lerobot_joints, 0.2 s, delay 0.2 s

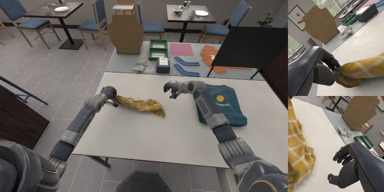R joints 29 41 -53 67 50 -51 -25, 623 -110 939, 11 9 -99, 78 60 15, 39, tips 15 20 124, 21 73 125, 4 74 125, -13 74 122, -28 76 109. L joints 64 29 -77 78 23 -26 7, 603 257 904, 37 -4 -93, -92 9 -38, 0, tips 16 -44 122, 21 -57 125, 5 -55 125, -12 -51 122, -28 -53 109. Torso joints 706. Base. Head 5 52. Camera 110 7 1560, 61 5 -79, 9 -100 0
{"right_j1.pos": 28.8, "right_j2.pos": 41.1, "right_j3.pos": -52.9, "right_j4.pos": 66.6, "right_j5.pos": 49.6, "right_j6.pos": -51.1, "right_j7.pos": -25.1, "right_grip.pos": 40, "right_thumb_x.pos": 15.0, "right_thumb_y.pos": 20.3, "right_thumb_z.pos": 124.1, "right_index_x.pos": 20.6, "right_index_y.pos": 73.2, "right_index_z.pos": 125.4, "right_middle_x.pos": 4.2, "right_middle_y.pos": 74.4, "right_middle_z.pos": 125.2, "right_ring_x.pos": -12.6, "right_ring_y.pos": 74.3, "right_ring_z.pos": 121.6, "right_little_x.pos": -27.7, "right_little_y.pos": 76.2, "right_little_z.pos": 109.4, "left_j1.pos": 64.3, "left_j2.pos": 29.0, "left_j3.pos": -77.4, "left_j4.pos": 77.7, "left_j5.pos": 22.6, "left_j6.pos": -26.1, "left_j7.pos": 6.7, "left_grip.pos": 0, "left_thumb_x.pos": 15.7, "left_thumb_y.pos": -44.3, "left_thumb_z.pos": 121.5, "left_index_x.pos": 21.2, "left_index_y.pos": -56.9, "left_index_z.pos": 125.4, "left_middle_x.pos": 4.5, "left_middle_y.pos": -55.1, "left_middle_z.pos": 124.7, "left_ring_x.pos": -12.3, "left_ring_y.pos": -50.7, "left_ring_z.pos": 121.7, "left_little_x.pos": -27.7, "left_little_y.pos": -53.1, "left_little_z.pos": 109.4, "t1.pos": 705.7, "forward.pos": 0.0, "left.pos": 0.0, "turn_left.pos": 0.0, "pan.pos": 5.0, "tilt.pos": 51.9}

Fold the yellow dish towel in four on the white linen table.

{"right_j1.pos": 30.9, "right_j2.pos": 31.0, "right_j3.pos": -55.5, "right_j4.pos": 78.7, "right_j5.pos": 25.2, "right_j6.pos": -54.2, "right_j7.pos": 1.3, "right_grip.pos": 31, "right_thumb_x.pos": 15.1, "right_thumb_y.pos": 24.8, "right_thumb_z.pos": 124.6, "right_index_x.pos": 20.6, "right_index_y.pos": 70.4, "right_index_z.pos": 125.4, "right_middle_x.pos": 4.3, "right_middle_y.pos": 71.4, "right_middle_z.pos": 125.2, "right_ring_x.pos": -12.6, "right_ring_y.pos": 71.6, "right_ring_z.pos": 121.6, "right_little_x.pos": -27.7, "right_little_y.pos": 73.4, "right_little_z.pos": 109.4, "left_j1.pos": 64.2, "left_j2.pos": 29.0, "left_j3.pos": -77.4, "left_j4.pos": 77.6, "left_j5.pos": 22.6, "left_j6.pos": -26.1, "left_j7.pos": 6.7, "left_grip.pos": 0, "left_thumb_x.pos": 17.6, "left_thumb_y.pos": -57.2, "left_thumb_z.pos": 115.7, "left_index_x.pos": 20.2, "left_index_y.pos": -44.6, "left_index_z.pos": 120.6, "left_middle_x.pos": 4.7, "left_middle_y.pos": -50.8, "left_middle_z.pos": 122.5, "left_ring_x.pos": -12.3, "left_ring_y.pos": -51.5, "left_ring_z.pos": 121.7, "left_little_x.pos": -27.6, "left_little_y.pos": -53.1, "left_little_z.pos": 109.4, "t1.pos": 705.7, "forward.pos": 0.0, "left.pos": 0.0, "turn_left.pos": 0.0, "pan.pos": 5.0, "tilt.pos": 51.9}
